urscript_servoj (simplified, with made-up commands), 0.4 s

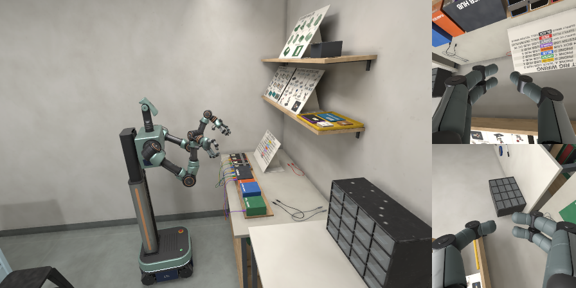R joints 40 5 132 -51 -104 -167, 498 -441 1271, 53 -80 -27, -8 26 -96, 21, tips 0 -19 129, 12 19 130, -12 19 131. L joints 57 -14 96 3 -109 -109, 676 90 1209, 66 -28 -70, 46 89 8, 18, tips 0 18 145, 12 -17 146, -12 -17 147. Torso joints 701. Base. Camera 326 -1688 1800, 12 93 -35, 98 -16 -8
right: servoj([0.7047, 0.0863, 2.3119, -0.8918, -1.8119, -2.9217])
right: rq_move(212)
right: set_thumb([0.000, -0.019, 0.129])
right: set_index([0.012, 0.019, 0.130])
right: set_middle([-0.012, 0.019, 0.131])
left: servoj([0.9950, -0.2505, 1.6755, 0.0442, -1.8963, -1.8944])
left: rq_move(219)
left: set_thumb([0.000, 0.018, 0.145])
left: set_index([0.012, -0.017, 0.146])
left: set_middle([-0.012, -0.017, 0.147])
set_torso([0.701])
set_base([0.000, 0.000, 0.0000])

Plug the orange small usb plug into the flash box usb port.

right: servoj([0.7032, 0.0989, 2.3138, -0.8809, -1.8199, -2.9155])
right: set_middle([-0.012, 0.019, 0.130])
left: servoj([0.9955, -0.2563, 1.6758, 0.0379, -1.8969, -1.8962])
left: set_index([0.012, -0.018, 0.147])
set_base([0.002, 0.115, 0.0846])
